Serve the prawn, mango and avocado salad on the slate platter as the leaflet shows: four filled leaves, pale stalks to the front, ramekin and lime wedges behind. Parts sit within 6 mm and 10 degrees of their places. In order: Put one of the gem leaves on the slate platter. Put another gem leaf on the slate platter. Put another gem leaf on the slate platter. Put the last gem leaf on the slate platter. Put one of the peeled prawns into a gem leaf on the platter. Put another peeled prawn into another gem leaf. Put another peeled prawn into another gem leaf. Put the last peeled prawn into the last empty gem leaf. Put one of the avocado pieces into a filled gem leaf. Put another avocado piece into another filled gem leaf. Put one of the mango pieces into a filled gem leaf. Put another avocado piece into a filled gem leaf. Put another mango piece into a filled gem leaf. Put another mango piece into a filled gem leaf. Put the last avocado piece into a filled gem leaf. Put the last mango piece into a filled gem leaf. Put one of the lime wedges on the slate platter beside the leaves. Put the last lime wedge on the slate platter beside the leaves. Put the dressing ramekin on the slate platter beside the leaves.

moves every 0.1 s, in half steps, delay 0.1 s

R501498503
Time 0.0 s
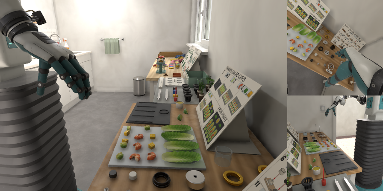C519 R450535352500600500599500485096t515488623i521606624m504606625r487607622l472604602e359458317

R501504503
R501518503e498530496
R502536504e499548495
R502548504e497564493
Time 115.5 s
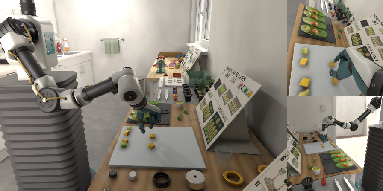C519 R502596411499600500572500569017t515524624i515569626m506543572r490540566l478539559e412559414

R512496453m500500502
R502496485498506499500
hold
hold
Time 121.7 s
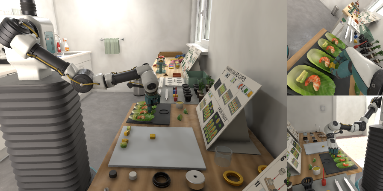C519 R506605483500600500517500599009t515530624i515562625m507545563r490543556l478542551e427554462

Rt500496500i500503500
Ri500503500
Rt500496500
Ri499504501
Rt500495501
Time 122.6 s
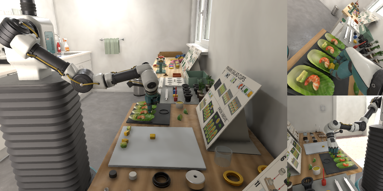C519 R506602483500600500517500599017t515525624i515567626m507545563r490543556l478542551e427554462

R486460473500516500500t500500501i500501500m500500502r500499502l500499501
R473460440500534500500t500503500i500499500m500498504r500499504l500499503
R460474406500552500500m500500505r500497504l500498506
R454488389500562500500m500500505r500499506
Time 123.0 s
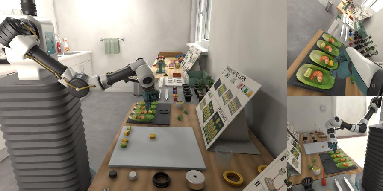C519 R503596475500600500532500595016t515525625i515568626m507544565r490542558l478540553e422559460

R451498380500568500500m500500503r500499503
R452498378500568500500m500500503r500500502l501500502
R452498381500568500500r500500502
R451498380499568502500m500500502l500500502
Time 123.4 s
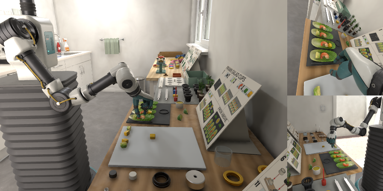C519 R492596447500600500576500565015t515526624i515567626m507544570r490540563l479539557e402574441

R452498381499566502500m499500502r500500502l500500502
R452496381500566500500m499500502r500500502
R452496381500568500500m500500502
R454498386500566500500m500500502
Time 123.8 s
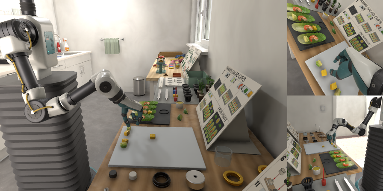C519 R483596422500600500597500524014t515526624i515567626m506544572r490540565l479539559e386576422

R458498398500558500500
R466496417500548500500m500500502
R479496453497528501500
R493498484
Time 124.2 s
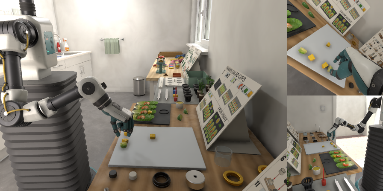C519 R476596405500600500600500491014t515526624i515567626m506544574r490540566l479539559e376572409

hold
R501496503500500500500
hold
hold
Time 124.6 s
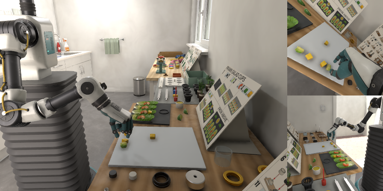C519 R476596405500600500599500490014t515526624i515567626m506544574r490540566l479539559e376572409

R499512502t500496500i500504500
R499528502
R499536502
R499532502
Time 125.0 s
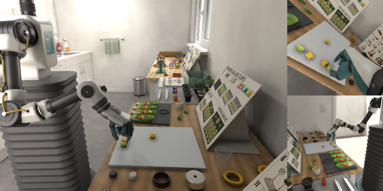C519 R476600405500600500600500490020t515523624i515570626m506544574r490540566l479539559e375573411

R499526502
R499518502
hold
R499500502
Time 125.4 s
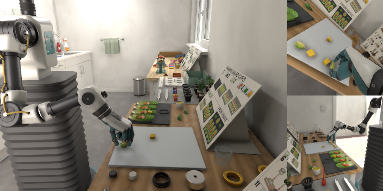C519 R476605405500600500600500490020t515522624i515571626m506544574r490540566l479539559e374574412

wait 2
Rt500506500i500494500
hold
Rt500506500i500493500
Rt500505500i500493500
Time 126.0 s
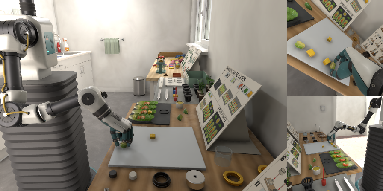C519 R476605405500600500600500490013t515527624i515566626m506544574r490540566l479539559e374574412

Rt500500499i500497500
Rt500504499i501494498m500499499
Rt501509497i502491496m500500497r500500498l500500498
Rt501513497i502489496r500500497l501500497
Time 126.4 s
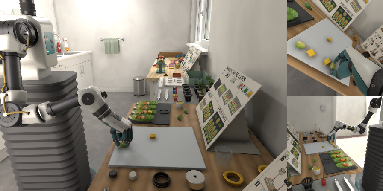C519 R476605405500600500600500490011t515527624i515563626m506544574r490540565l479539559e374574412

Rm500500497
Rm500500497r500500497l501501497
Rm500500497r500500497
Rm500500497l500500498
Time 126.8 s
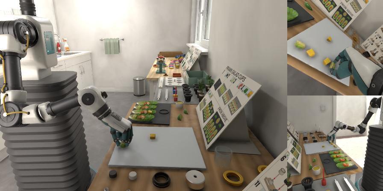C519 R476605405500600500600500490009t515529624i516562625m507544570r491540562l479540556e374574412

Rm500500497r500500497l500500498
hold
R499490502m500500497r499501497l500501498
R499480502
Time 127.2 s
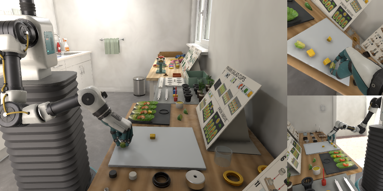C519 R476605405500600500600500490009t515529624i516562625m507544566r490540558l479540553e374574412

R501472503t501511497m500500497l500501498
R501468505500496500500
R503464525500478500500m500501498r500501499l500501499
R507464551500456500500
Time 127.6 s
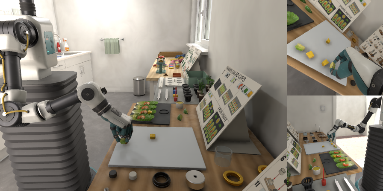C519 R476599406500600500600500496009t515529624i516563625m507544563r490541557l478541551e375573410

R511474572500438500500
R514488585500426500500r500502499
R515496588500422500500
R517498589500420500500
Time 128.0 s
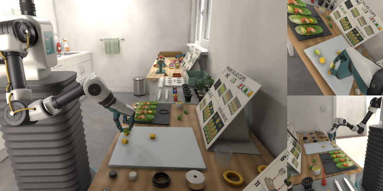C519 R479596422500600499590500543010t515529624i516563625m507545563r490543556l478542551e383574415

R515496588502420501500
R515496588502422501500
R515496588500422500500
R513496587500424500500
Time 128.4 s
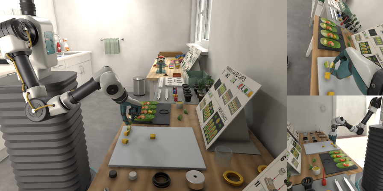C519 R482596439500600500554500584010t515529624i516563625m507545563r490543556l478542551e398573427

R511496579500432500500
R509496563500444500500
R505496535500466500500
hold
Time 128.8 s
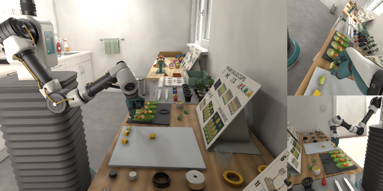C519 R484596452500600500518500598010t515529624i516563625m507545563r490543556l478542551e409570439

hold
R497498501
hold
hold
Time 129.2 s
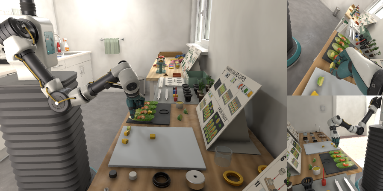C519 R484596452500600500517500599010t515529624i516563625m507545563r490543556l478542551e409570439

hold
R499498502
hold
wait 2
B501504500
